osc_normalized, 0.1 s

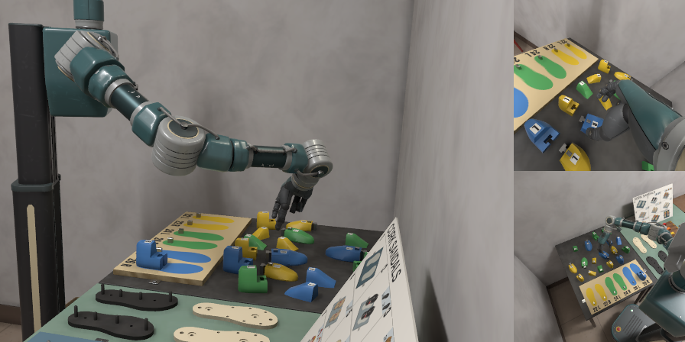R 533 -192 116, -29 5 -95, 18 98 0, 66, tips 15 6 124, 24 87 125, 7 87 125, -10 41 66, -22 39 59. Base. Camera 260 -1413 511, 17 96 -21, 99 -16 4

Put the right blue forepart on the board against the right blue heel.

[0.000, 0.000, -0.061, 0.000, 0.000, 0.000, -0.37, 0.000, 0.000, 0.000, 0.000, 0.000, 0.000, 0.000, 0.000, 0.000, 0.000, 0.000, 0.000, 0.000, 0.000, 0.000, 0.000, 0.000, 0.000]
